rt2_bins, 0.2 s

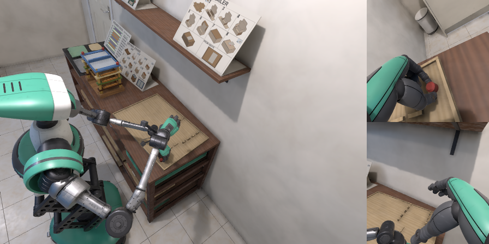R 530 -55 393, 10 64 -77, 84 36 41, 96, tips 15 -12 123, 21 106 124, 4 106 125, -13 107 122, -28 104 102. L 537 -32 23, -1 -1 -100, -45 89 -1, 7, tips 15 -29 124, 16 -60 125, 6 -43 73, -10 -40 65, -22 -39 59. Base. Camera 237 -721 1191, 36 59 -72, 91 -40 12

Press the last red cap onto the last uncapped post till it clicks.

0 128 128 128 128 128 128 0 128 128 128 128 128 128 128 128 128 128 128 128 128 128 128 128 128 128 128 128 128 255 129 122 126 129 134 125 128 128 127 128 128 127 129 128 127 128 128 128
